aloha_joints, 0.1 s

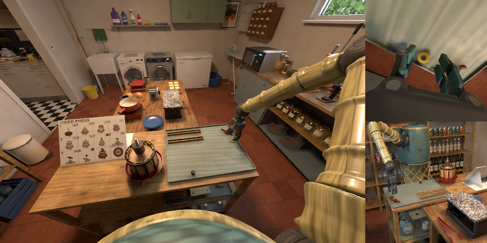R joints 131 38 5 101 -53 -37 93, 706 -474 72, 1 -1 -100, 96 27 0, 56. Torso joints 660. Base. Head -8 40. Camera 135 -13 738, 76 -11 -64, -14 -99 0
[2.294, 0.665, 0.088, 1.765, -0.920, -0.643, 1.631, 0.50, 0.660, 0.000, 0.000, 0.000, -0.139, 0.698]

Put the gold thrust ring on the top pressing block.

[2.289, 0.665, 0.087, 1.763, -0.921, -0.638, 1.631, 0.50, 0.660, 0.000, 0.000, 0.001, -0.137, 0.698]
